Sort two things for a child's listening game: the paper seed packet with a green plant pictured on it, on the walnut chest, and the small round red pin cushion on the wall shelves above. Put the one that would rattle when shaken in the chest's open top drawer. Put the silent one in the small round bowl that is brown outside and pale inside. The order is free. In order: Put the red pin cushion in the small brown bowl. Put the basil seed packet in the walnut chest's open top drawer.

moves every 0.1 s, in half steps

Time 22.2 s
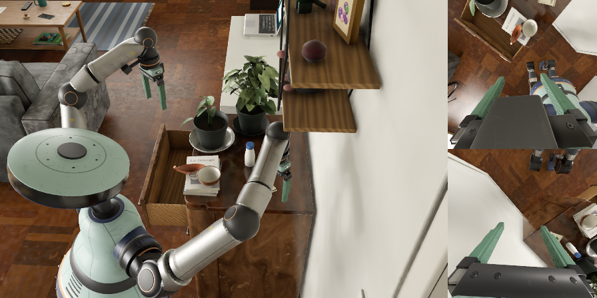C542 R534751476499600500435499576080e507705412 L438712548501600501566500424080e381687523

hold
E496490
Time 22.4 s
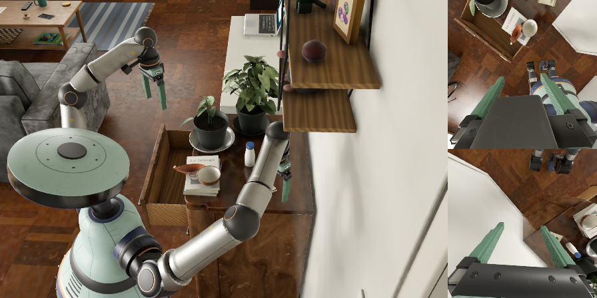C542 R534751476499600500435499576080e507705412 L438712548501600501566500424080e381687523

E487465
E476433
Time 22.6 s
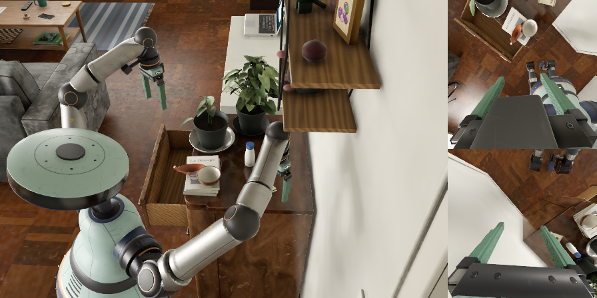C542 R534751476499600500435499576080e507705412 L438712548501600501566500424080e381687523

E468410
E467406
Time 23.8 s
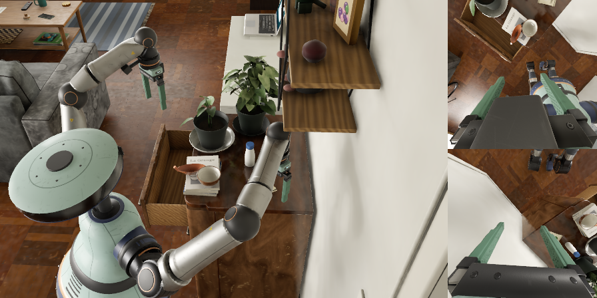C542 R534750476497600504435496576080e508706410 L438712548501600500565500424080e381687523

R491486501537506516500
R486482503545508521500
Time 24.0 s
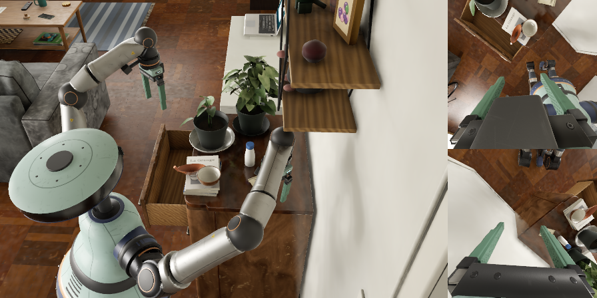C542 R533749477492598517437482576080e510708404 L438712548501600500565500424080e381687523

R483474504548510525500
R483470504548508525500e512536423
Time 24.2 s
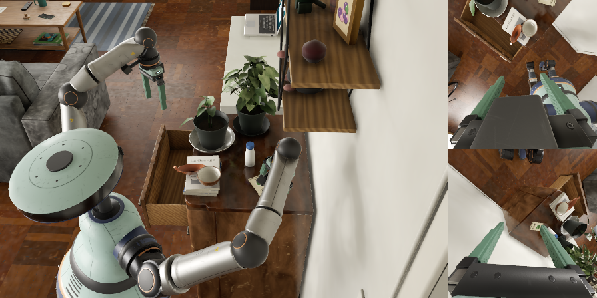C542 R531746477484592535443462573080e512712394 L438712548501600500566500424080e381687523

R481464506548508525500e507540426
R479458505550508527500e507548430
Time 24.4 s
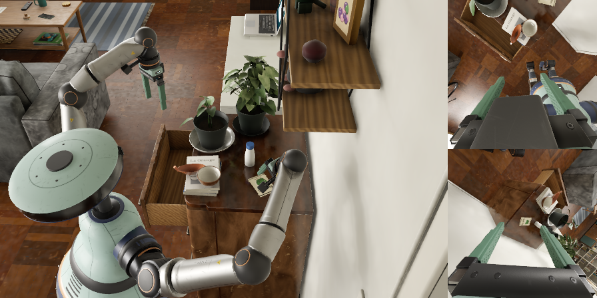C542 R529742478478582552449445566080e513716386 L438712548501600500566500424080e381687524

R478452507550506527500e503550435
R478448507550506527500
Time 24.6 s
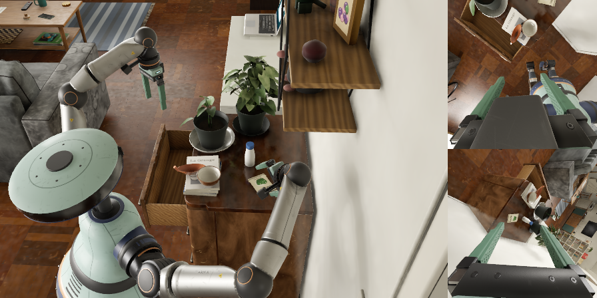C542 R527738478473572564456432558080e513721379 L438712548501600500566500424080e381687523

R474440507549506529500
R474434505549506529500
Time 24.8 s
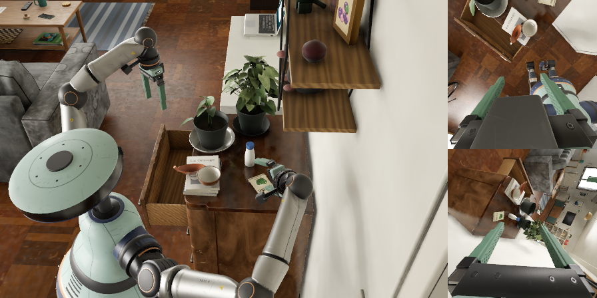C542 R524730479467551579468415541080e513727374 L438712548501600500565500424080e381687523

R474428505546506530500
R472420506546506532500
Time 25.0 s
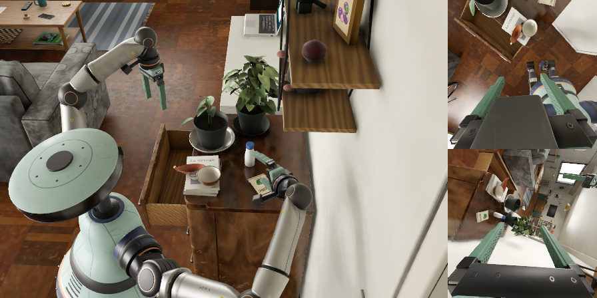C542 R521723480464533587479406526080e513732370 L438712548501600500566500424080e381687523

R469412508547506533500e492528471
R468408505547506535500
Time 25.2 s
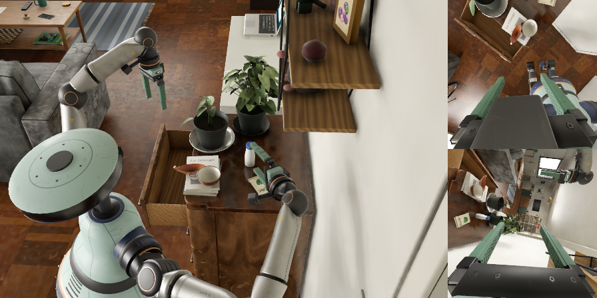C542 R518713480464512592491401509080e512735366 L438712548501600500565500424080e381687523

R470402501544508536500
R471396502542510537500
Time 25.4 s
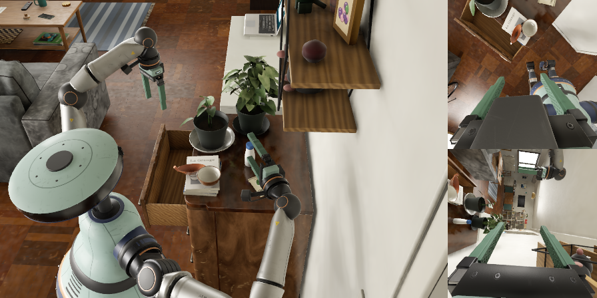C542 R515702481466492594505400493080e512738365 L438712548501600500566500424080e381687523

R472388500540510541500
R475388497538512542500
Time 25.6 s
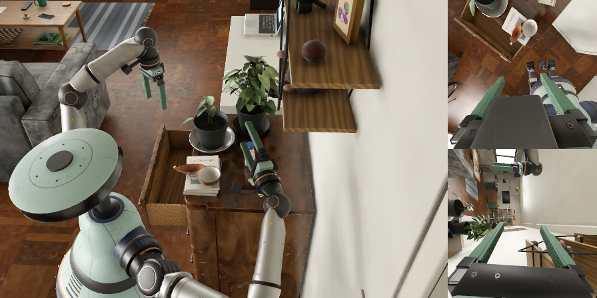C542 R512690481473473592520404478080e512739364 L438712548501600500566500424080e381687523

R479390494533514542500
R482390491531516544500
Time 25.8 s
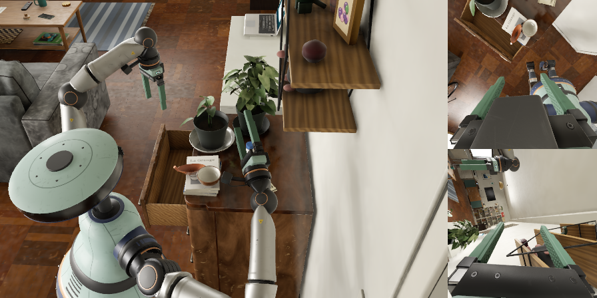C542 R509678480483458589533412465080e512738365 L438712548501600501566500424080e381687523

R485390488528518545500
R489396483525520546500
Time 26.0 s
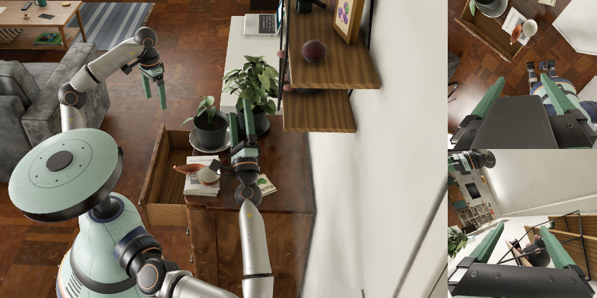C542 R508669479494450586541420456080e514736368 L438712548501600501566500424080e381687523

R494400476523524547500
R502410473518526548500
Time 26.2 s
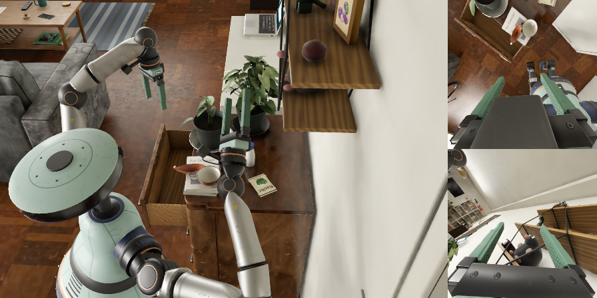C542 R507655477515442580552436444080e514730372 L438712548501600501566500424080e381687523

R506418468514526548500
R511426466511528549500e480424546
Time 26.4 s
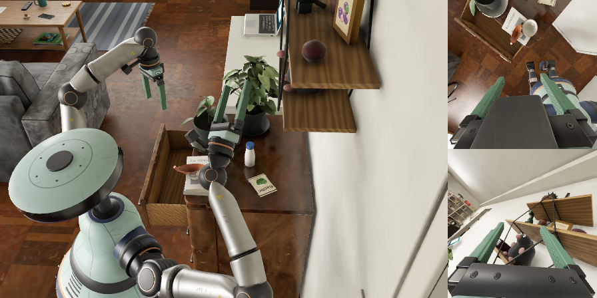C542 R507648474528441576556446437080e512722376 L438712548501600501566500424080e381687523

R513436464509530548500e475424550
R519446462507530550500e463422546
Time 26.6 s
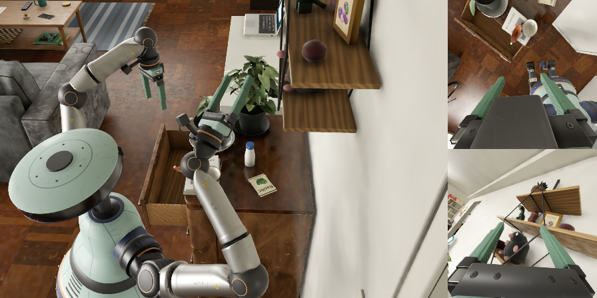C542 R509639470551447568558462428080e509714381 L438712548501600501566500424080e381687523

R519452456505530549500
R520460454503528548500
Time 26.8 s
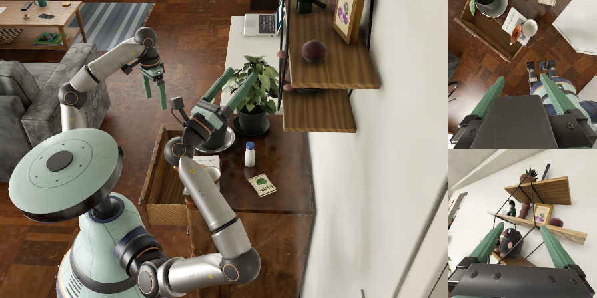C542 R511635466563454563557471423080e504706386 L438712548501600501565500424080e381687523

R522466453502528550500
R525472452500530551500
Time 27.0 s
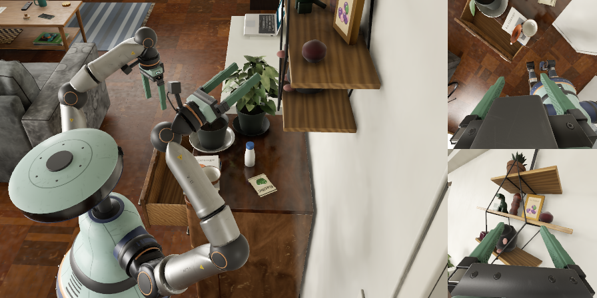C542 R513630460579471554551485416080e498698390 L438712548501600501566500424080e381687523

R523476451499528549500
R520482454498526544500
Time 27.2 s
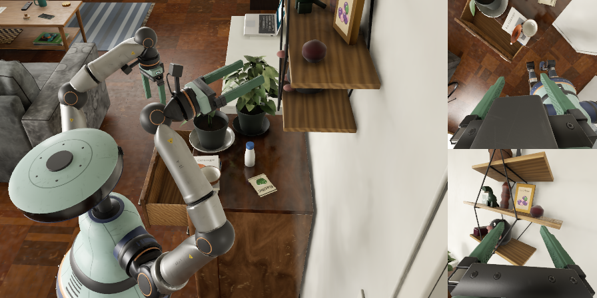C542 R516627455588487545544493411080e490692394 L438712548501600501566500424080e381687523

R519488462499520536500
R512492475500514523500
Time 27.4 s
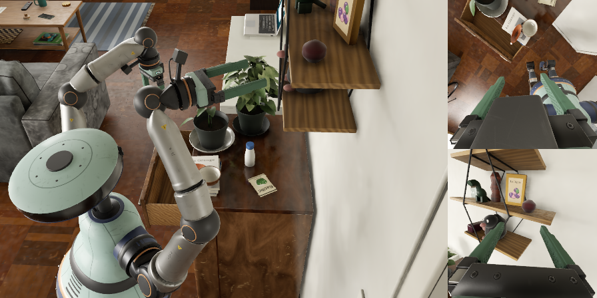C542 R517626450592501538538498408080e483687399 L438712548501600501566500424080e381687523

R508496486500508511500
hold
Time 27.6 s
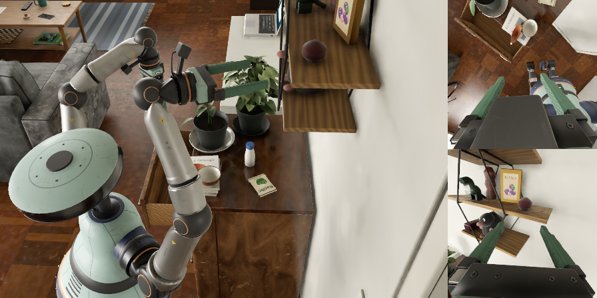C542 R518625449593506535535500406080e479686401 L438712548501600501566500424080e381687523

hold
hold
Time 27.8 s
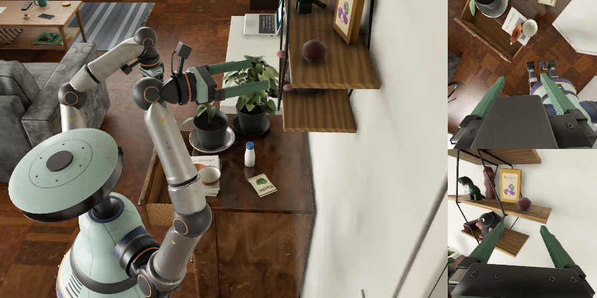C542 R518625449594505535535500406080e479686401 L438712548501600501565500424080e381687523

R501498498
R501490498e501490503 L500490500e500490500
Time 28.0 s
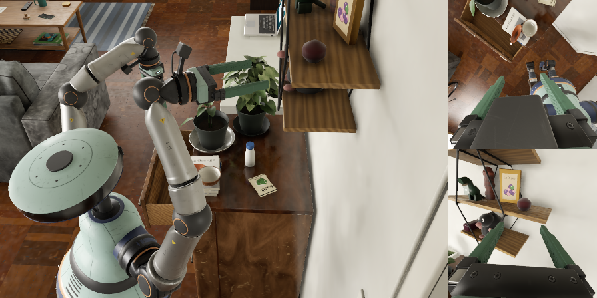C542 R518625448594505535535500406080e480686401 L438712548501600500566500424080e381687523

R500474500e501474503 L500474500e500474500
R499460502e499460504 L500460500e502462501
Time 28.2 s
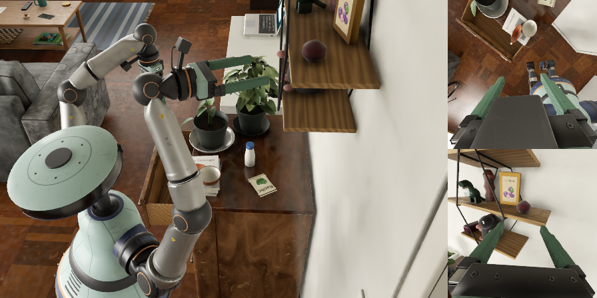C542 R518621449594505535535500406080e479683401 L438708548501600500566500424080e381685523

R500452500e494456504 L500454500e504458500
R500456500e497458503 L500456500e503460499
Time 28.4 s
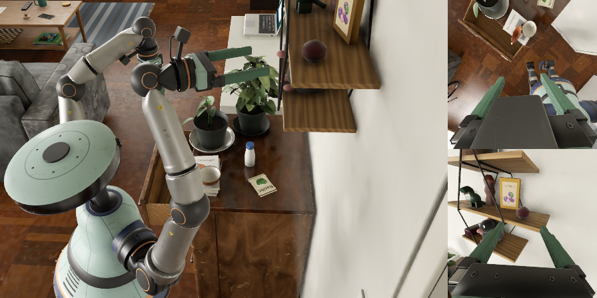C542 R518616448594505535535500406080e479678402 L438703548501600500566500424080e382680523

R500466500e505462498 L500466500e496460500
R500482500e508476495 L500482500e493472502
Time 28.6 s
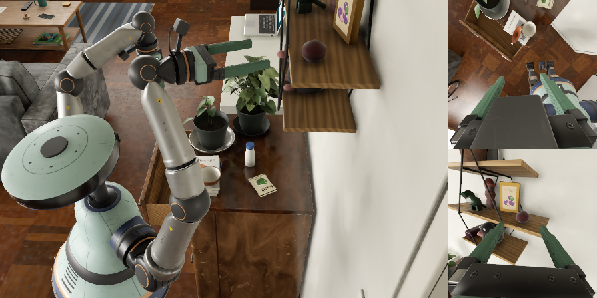C542 R518612448594505535535500406080e479674402 L438699548501600501565500424080e382675523

hold
hold
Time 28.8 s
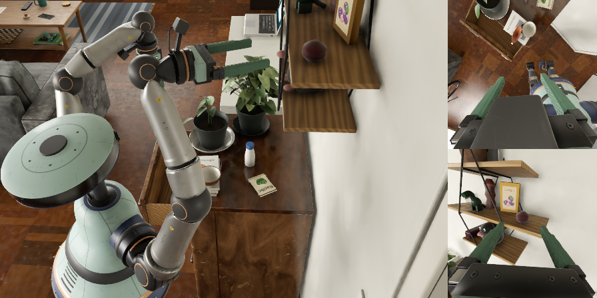C542 R518613448594505535535500406080e480673401 L438699548501600501565500424080e381674523

hold
hold
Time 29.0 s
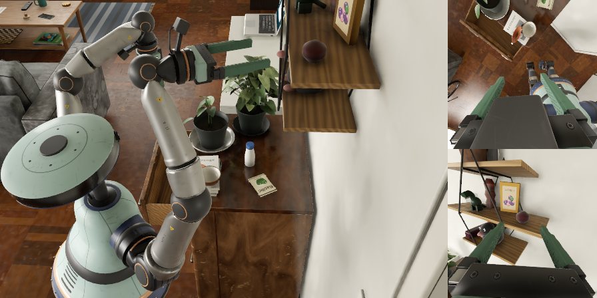C542 R518613448594505535535500406080e480673401 L438699548501600501566500424080e381674523

R523504507
R550512515
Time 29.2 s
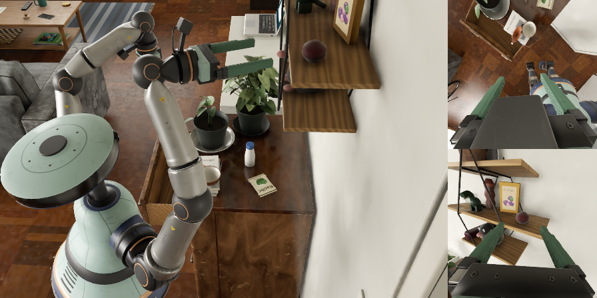C542 R522613449594505535535500406080e481674401 L438699548501600501565500424080e381674523

R571518521
R577518523
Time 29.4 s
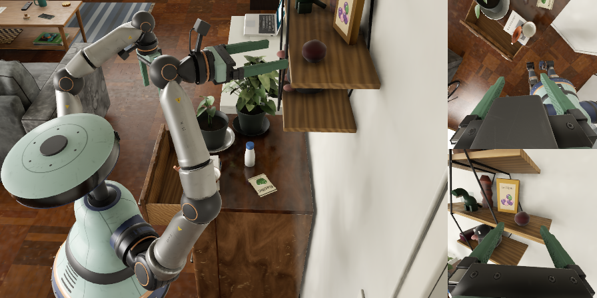C542 R530615452594505535535500406080e485675402 L438699548501600501565500424080e381674523

R571514522502500501500
R561510521
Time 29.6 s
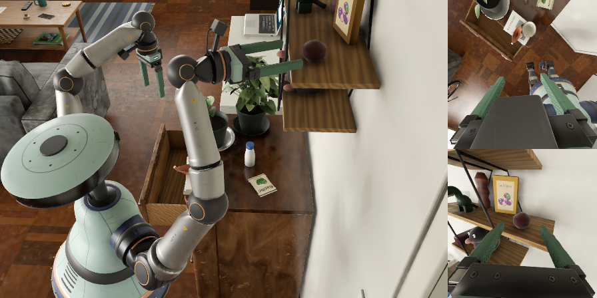C542 R537617454594505535535501406080e489677403 L438699548501600501565500424080e381674523

R555508519500500500500
R551506517
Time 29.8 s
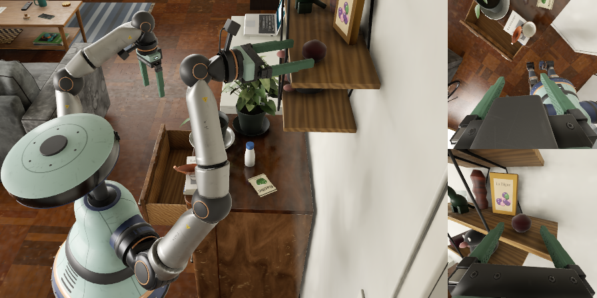C542 R543618456594506535535501406080e491678405 L438699548501600501566500424080e381674523

R547506518
R537504514
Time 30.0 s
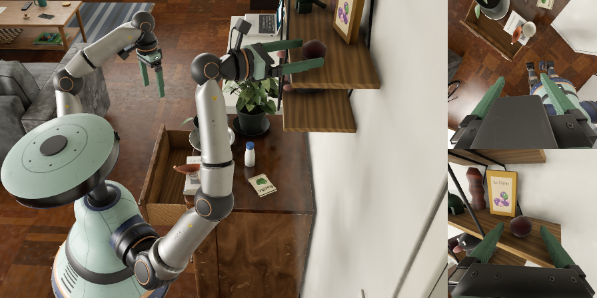C542 R548618458594506535535500406080e492679406 L438699548501600501566500424080e381674523

R521502508
R506500502
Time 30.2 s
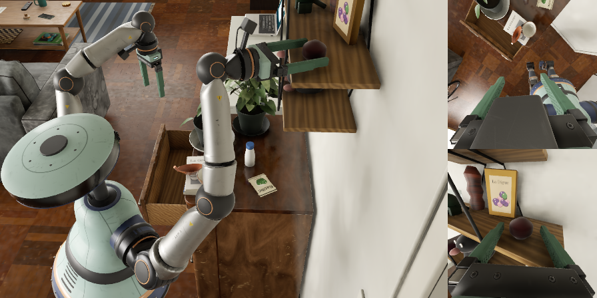C542 R550619459594506535535500406080e492679407 L438699548501600501566500424080e381674523

hold
hold
R500500500500500500497
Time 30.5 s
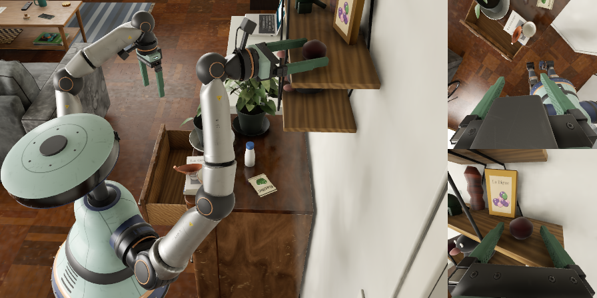C542 R550619459594505535535500406080e492680407 L438699548501600501566500424080e381674523

hold
R500500500
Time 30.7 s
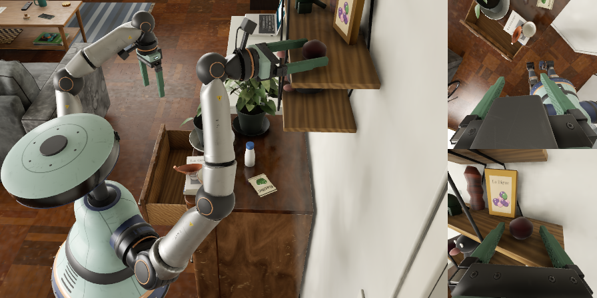C542 R550619459594505535535500406077e492680407 L438699548501600500566500424080e381674523

R500500500500500500497
hold
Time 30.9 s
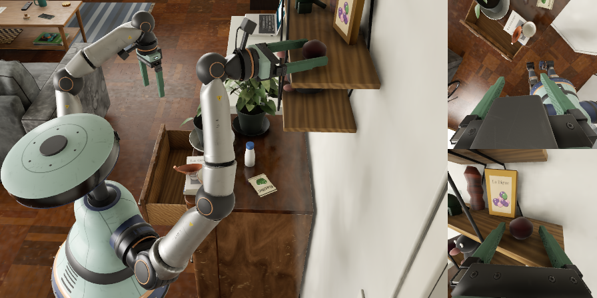C542 R550619459594505535535500406074e492680407 L438699548501600500566500424080e381674523

R500500500500500500497
hold
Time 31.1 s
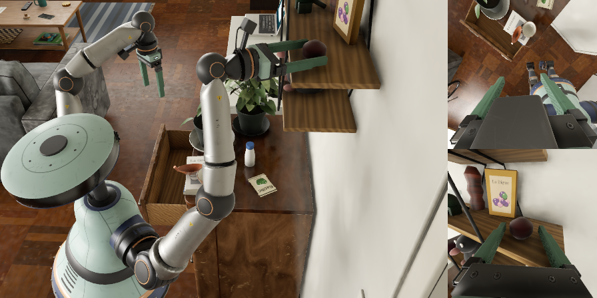C542 R550619459594505535535500406071e492680407 L438699548501600500566500424080e381674523

R500500500500500500497
hold
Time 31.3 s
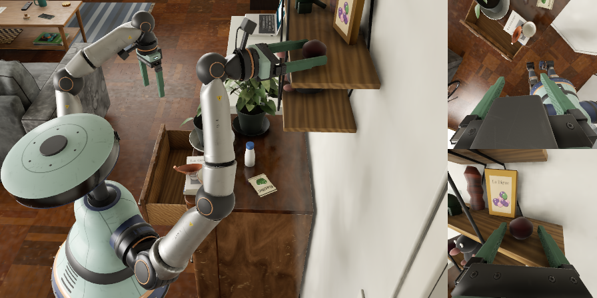C542 R550619459594505535535500406068e492680407 L438699548501600501566500424080e381674523

R500500500500500500497
hold
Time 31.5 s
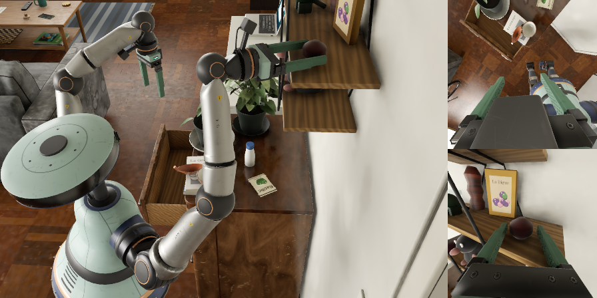C542 R550619459594505535535500406065e492680407 L438699548501600501566500424080e381674523

R500500500500500500497
hold
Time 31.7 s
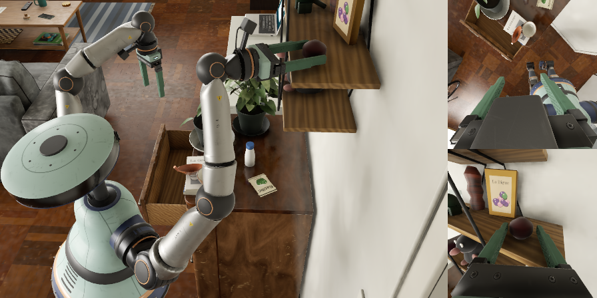C542 R550619459594505535535500406062e492680407 L438699548501600501566500424080e381674523

R500500500500500500497
hold
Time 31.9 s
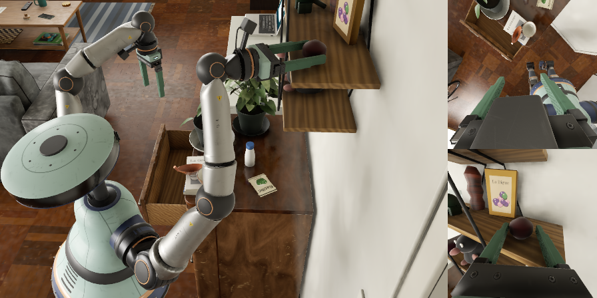C542 R550619459594505535535500406059e492680407 L438699548501600501566500424080e381674523

R500500500500500500497
hold
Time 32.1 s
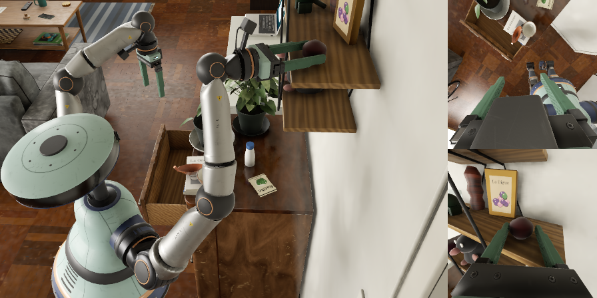C542 R550619459594505535535500406056e492680407 L438699548501600501566500424080e381674523

R500500500500500500497
hold
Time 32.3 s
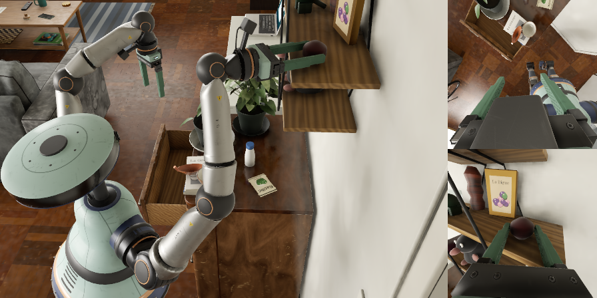C542 R550619459594505535535500406053e492680407 L438699548501600501566500424080e381674523

R500500500500500500497
hold
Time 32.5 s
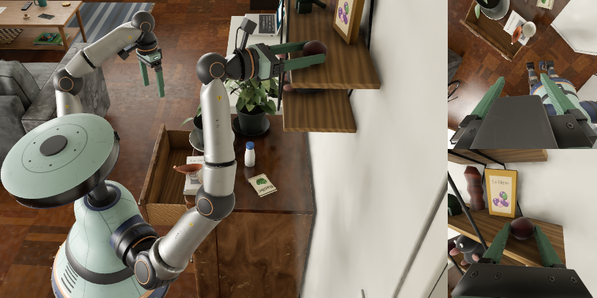C542 R550619459594505535535501406051e492680407 L438699548501600500566500424080e381674523

R500500500500500500497
hold
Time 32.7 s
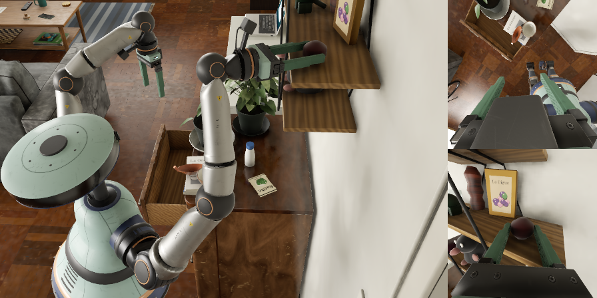C542 R550619459594505535535501406051e492680407 L438699548501600500566500424080e381674523

hold
R498498499500500500497
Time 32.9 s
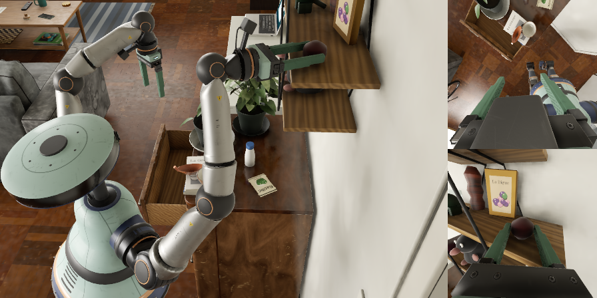C542 R550619459594505535535501406050e492680407 L438699548501600501566500424080e381674523

R490494498
R482488496
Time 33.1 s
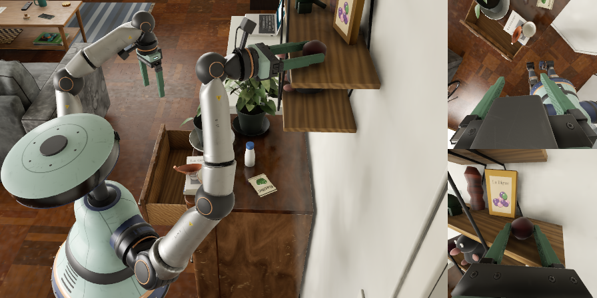C542 R549618459594505535535500406048e492679407 L438699548501600501566500424080e381674523

R487490495500500500497
hold
